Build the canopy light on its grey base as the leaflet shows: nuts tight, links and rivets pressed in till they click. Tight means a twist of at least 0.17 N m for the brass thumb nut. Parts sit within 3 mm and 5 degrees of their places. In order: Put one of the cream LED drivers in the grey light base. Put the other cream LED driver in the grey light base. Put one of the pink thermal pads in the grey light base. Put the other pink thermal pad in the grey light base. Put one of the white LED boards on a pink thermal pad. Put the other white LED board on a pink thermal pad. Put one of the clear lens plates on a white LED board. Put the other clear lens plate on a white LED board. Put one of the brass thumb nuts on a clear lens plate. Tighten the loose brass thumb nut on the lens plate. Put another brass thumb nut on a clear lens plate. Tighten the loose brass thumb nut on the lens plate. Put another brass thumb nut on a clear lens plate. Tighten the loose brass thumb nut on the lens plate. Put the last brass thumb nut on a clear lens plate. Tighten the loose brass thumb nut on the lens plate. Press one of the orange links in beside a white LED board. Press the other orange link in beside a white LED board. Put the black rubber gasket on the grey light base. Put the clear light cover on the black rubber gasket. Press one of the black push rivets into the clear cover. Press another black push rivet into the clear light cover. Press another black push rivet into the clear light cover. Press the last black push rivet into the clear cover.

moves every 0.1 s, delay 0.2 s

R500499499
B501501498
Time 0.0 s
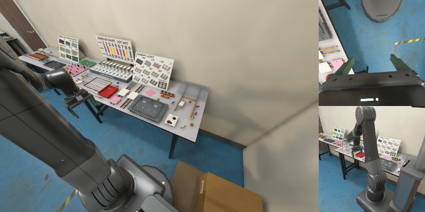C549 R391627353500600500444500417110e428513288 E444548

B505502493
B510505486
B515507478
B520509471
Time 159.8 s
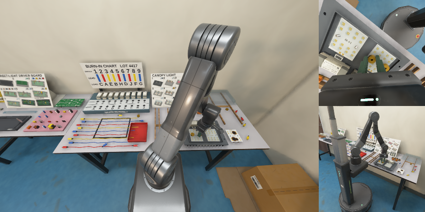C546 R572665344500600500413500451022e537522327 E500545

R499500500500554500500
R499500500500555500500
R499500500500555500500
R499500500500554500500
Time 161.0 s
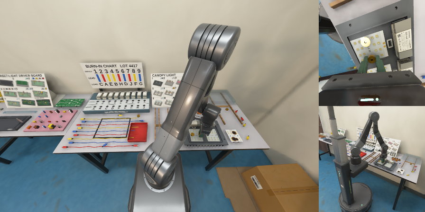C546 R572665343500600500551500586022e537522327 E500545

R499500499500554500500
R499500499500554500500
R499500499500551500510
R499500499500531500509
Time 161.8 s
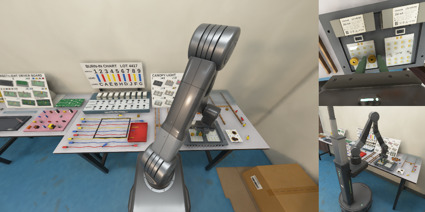C546 R572665343500600500600500492031e537522327 E500545

R499499500500456500500
R499499500500447500500
R499500499500446500500
R499500499500446500500
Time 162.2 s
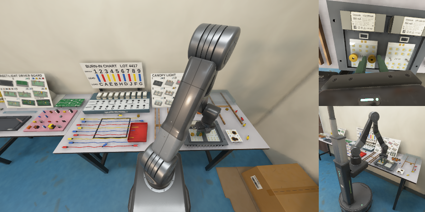C546 R572665344500600500593500537031e537522327 E500545

R499500500500446500500
R499499500500446500500
R500499500500446500500
R500499499500446500500
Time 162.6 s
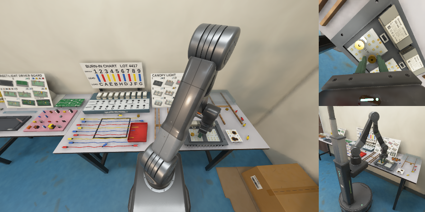C546 R572665344500600500535500594031e537522327 E500545

R499500499500446500500
R499500499500446500500
R499499500500446500500
R499499500500446500500
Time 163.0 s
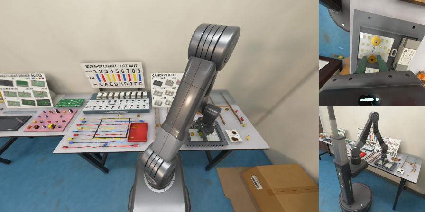C546 R572665343500600500454500589031e537522327 E500545

R499500500500446500500
R499500499500446500500
R499499499500446500500
R499499499500446500500
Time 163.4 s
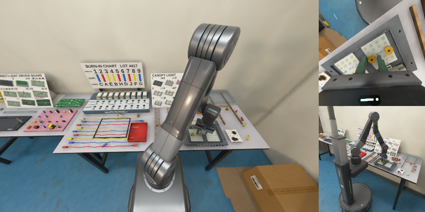C546 R572665343500600500401500515031e537522327 E500545

R499499500500446500500
R499500500500446500500
R500500500500446500500
R500499499500446500500
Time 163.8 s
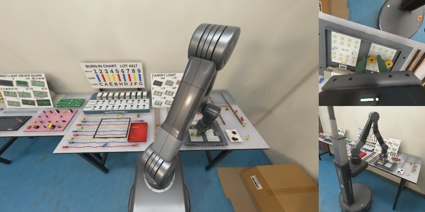C546 R572665344500600500417499445031e537522327 E500545

R499499499500446500500
R499500500501446500500
R499500500501446500500
R499499499500446500500
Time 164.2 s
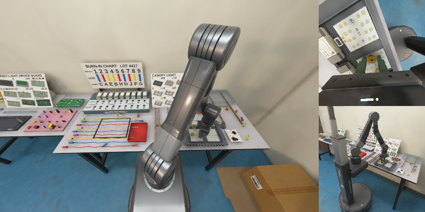C546 R572665343500600499485499401031e537522328 E500545

R499499499500449500483
R499499500500469500500
R499500500500490499500
hold
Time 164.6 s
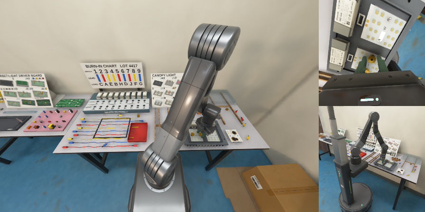C546 R572665343500600500560500420023e537522327 E500545

hold
R499500499500500500491
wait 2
R499500499500522500500
R499500499500544500500
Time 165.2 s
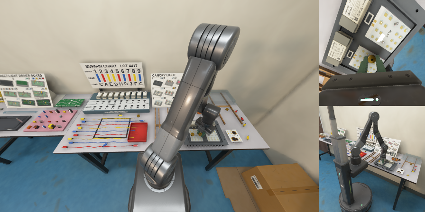C546 R572665343500600500561500421022e537522327 E500545

R499500499500550500500
R499500499500550500500
R499500499500550500500
R499500499500550500500
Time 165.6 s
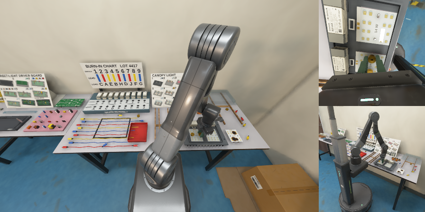C546 R572665343500600500503500400022e537522327 E500545

R499500500500551500500
R499500500500551500500
R499500500500550500500
R499500499500550500500
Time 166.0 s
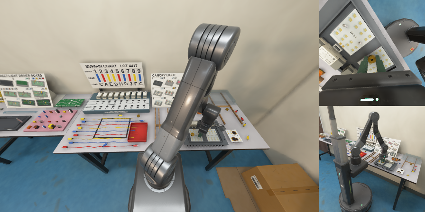C546 R572665344500600500432500427022e537522328 E500545

R499500499500551500500
R499500499500551500500
R499500500500550500500
R499500500500550500500
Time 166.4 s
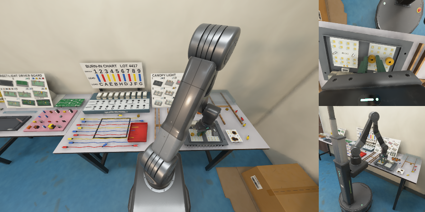C546 R572665343500600500400500496022e537522327 E500545

R499500500500550500500
R499500499500551500500
R499500499500551500500
R499500500500551500500
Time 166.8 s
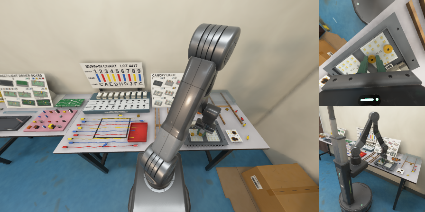C546 R572665344500600500433500574022e537522327 E500545

R499500500500551500500
R500500500500552500500
R499500500500552500500
R499500499500548500500
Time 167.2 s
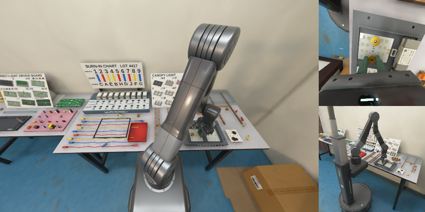C546 R572665344500600500493500600024e537522328 E500545

R499500500500530500500
hold
hold
R499499499500501499500
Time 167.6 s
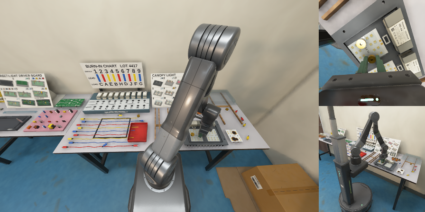C546 R572665344500600500547500588022e537522328 E500545

hold
hold
R499499499501513500500
R499499499501522500500
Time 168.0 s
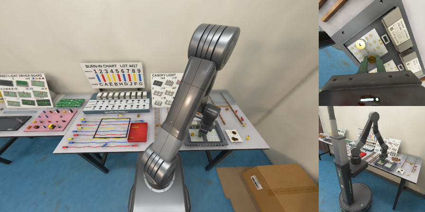C546 R572665343500600500547500588022e537522328 E500545

R500499499500517500500
hold
hold
R499499500500501500510
